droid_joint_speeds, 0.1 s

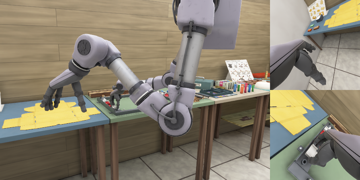R joints 16 8 69 -12 -57 38, 556 -389 44, -4 3 -100, 83 -55 -5, 41, tips 16 16 125, 23 74 125, 5 71 125, -12 43 55, -28 40 51. L joints 1 11 133 9 -96 8, 430 300 255, 0 0 -100, -100 0 0, 96, tips 15 12 123, 26 -105 124, 5 -106 125, -16 -106 122, -40 -102 103. Torso joints 731. Base. Camera 22 848 462, 29 -93 -22, -95 -30 0

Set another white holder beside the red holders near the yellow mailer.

[-0.02, 0.05, 0.06, 0.20, 0.05, -0.30, 0.56, 0.000, 0.000, 0.000, 0.000, 0.000, 0.000, 0.000, 0.000, 0.000, 0.000, 0.000, 0.000, 0.000, 0.000, 0.000, 0.00, -0.01, 0.00, -0.01, 0.00, 0.00, 0.00, 0.000, 0.000, 0.000, 0.000, 0.000, 0.000, 0.000, 0.000, 0.000, 0.000, 0.000, 0.000, 0.000, 0.000, 0.000, 0.000, 0.000, 0.000, 0.00]
